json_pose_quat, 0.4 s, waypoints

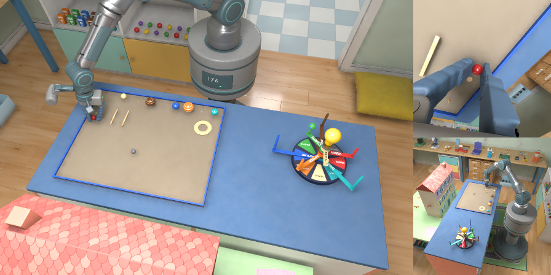R 513 -463 20, 5 -15 -99, 34 -93 16, 19. Base. Camera 1154 190 1009, -54 -14 -83, -22 97 -1
{"arm": {"position": [0.513, -0.463, 0.020], "rotation": [0.078, 0.981, 0.175, 0.013], "gripper": 0.019}, "base": [0.000, 0.000, 0.000]}

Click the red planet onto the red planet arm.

{"arm": {"position": [0.513, -0.434, 0.041], "rotation": [0.077, 0.979, 0.188, 0.013], "gripper": 0.010}}
